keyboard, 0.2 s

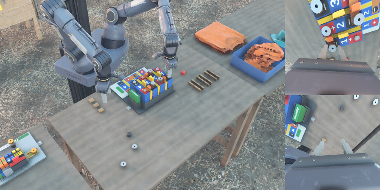R -176 997 951, 1 100 0, -17 0 -99, 57. L 147 1060 1191, 0 100 0, -28 0 96, 32. Base. Camera 1213, 0 72 69, 100 0 0

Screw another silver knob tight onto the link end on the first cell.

L> d1 q24
